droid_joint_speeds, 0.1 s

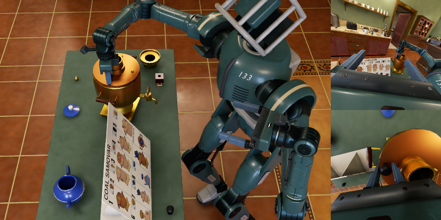R joints 88 66 -77 101 -88 101 64, 444 -353 277, -1 -1 -100, -48 -88 1, 33. L joints 42 43 32 134 -74 87 10, 325 235 557, 57 -82 -7, -82 -57 3, 110. Torso joints 392. Base. Camera 858 767 1462, -33 -55 -76, -86 52 0

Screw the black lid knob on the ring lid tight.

[-0.05, -0.02, 0.07, 0.02, -0.05, 0.04, -2.06, 0.70, -0.01, 0.00, 0.01, 0.00, 0.00, 0.00, -0.01, 0.00, 0.000, 0.000, 0.000, 0.00]
